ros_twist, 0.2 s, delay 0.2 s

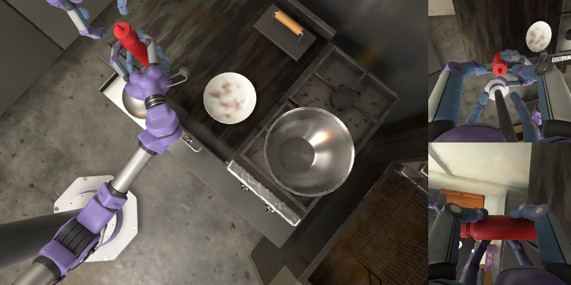R 794 31 1047, 47 87 -11, -55 19 -81, 71, tips 0 -48 177, 45 -2 177, -4 44 177, -43 4 177. L 781 67 1212, 10 -18 -98, 62 -75 21, 81, tips 0 50 179, 51 0 179, 0 -51 179, -51 0 179. Camera 655 -412 1888, 9 9 -99, 66 -75 -1

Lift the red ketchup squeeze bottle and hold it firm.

right_twist: {linear: {x: 0.000, y: 0.000, z: 0.000}, angular: {x: 0.00, y: 0.00, z: 0.00}}
right_gripper: {position: 0.056}
right_thumb: {thumb_x: 0.000, thumb_y: 0.000, thumb_z: 0.000}
right_index: {index_x: 0.000, index_y: 0.000, index_z: 0.000}
right_middle: {middle_x: 0.005, middle_y: 0.000, middle_z: 0.000}
right_ring: {ring_x: 0.000, ring_y: 0.000, ring_z: 0.000}
left_twist: {linear: {x: 0.003, y: -0.011, z: -0.066}, angular: {x: 0.00, y: 0.00, z: 0.00}}
left_gripper: {position: 0.076}
left_thumb: {thumb_x: 0.000, thumb_y: -0.026, thumb_z: 0.000}
left_index: {index_x: -0.026, index_y: 0.000, index_z: -0.001}
left_middle: {middle_x: 0.000, middle_y: 0.026, middle_z: -0.001}
left_ring: {ring_x: 0.026, ring_y: 0.000, ring_z: -0.001}
